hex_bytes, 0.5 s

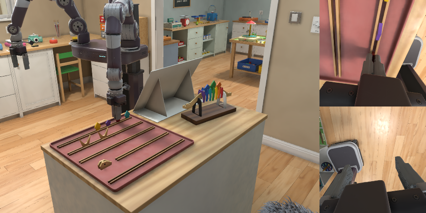R -845 452 1709, 0 100 0, -87 0 50, 94. L -214 608 1314, 0 100 1, -73 -1 68, 5. Base. Camera 650, 0 39 92, 100 0 0

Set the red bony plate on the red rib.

8047FE8008008008000007FD7F16578017FA80FFEB800800800
